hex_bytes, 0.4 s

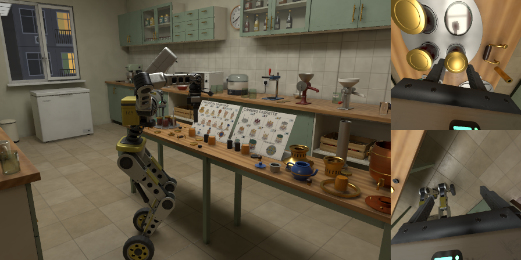R -2 315 1491, 0 100 0, 3 0 -100, 110. L -333 513 2543, 0 100 0, -86 0 -52, 54. Base. Camera 616, 0 25 97, 100 1 0

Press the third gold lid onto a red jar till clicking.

8008008008008008000007F9808826800800800BAD800800800
